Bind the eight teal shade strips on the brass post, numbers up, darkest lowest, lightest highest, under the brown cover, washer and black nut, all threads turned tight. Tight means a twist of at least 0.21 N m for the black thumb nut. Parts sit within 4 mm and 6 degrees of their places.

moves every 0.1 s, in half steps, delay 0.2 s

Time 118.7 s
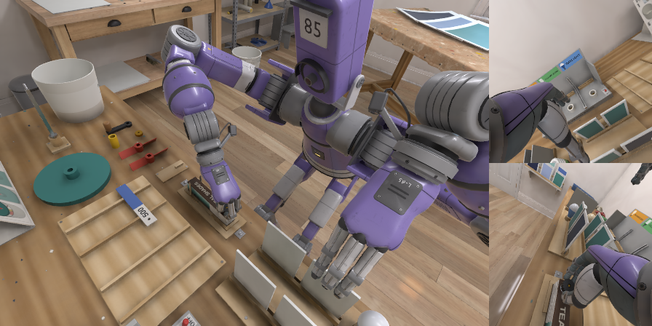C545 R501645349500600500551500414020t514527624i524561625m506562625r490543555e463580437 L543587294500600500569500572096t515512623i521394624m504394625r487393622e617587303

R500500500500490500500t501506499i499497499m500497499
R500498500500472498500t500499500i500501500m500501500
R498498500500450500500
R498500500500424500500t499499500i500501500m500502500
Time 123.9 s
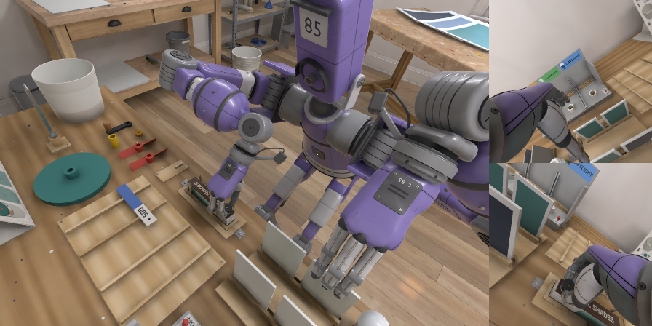C545 R501645350501600500424500435020t514527624i524562625m506562625r490541562e463589420 L543587294500600500569500572096t515512623i521394624m504394625r487393622e617587303

R502504500502604500500e559470427
R502504500502606500500e563464438
R502504500502604500500r500501498
R502504500502606498500e536506453
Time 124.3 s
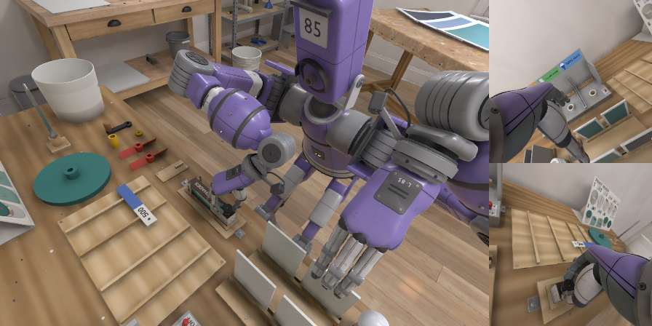C545 R501645350500600499400500508020t514527624i524561625m506562625r490541559e475582402 L543587294500600500569500572096t515512623i521394624m504394625r487393622e617587303

R502504498502608498500
R502504498500604498500r500501498
R502504500500606498500
R502504498500608498500e497518493
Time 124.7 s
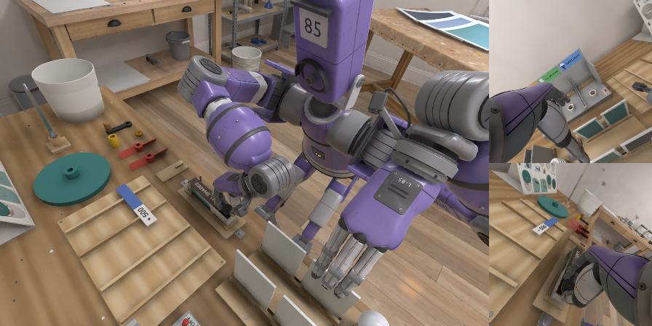C545 R501645350499600500436499577020t514527624i524561625m506562625r490542557e483581393 L543587294500600500569500572096t515512623i521394624m504394625r487393622e617587303

R502504498500608498500
R500504498500608498500
R500504498500606498500
R500504498498606498500
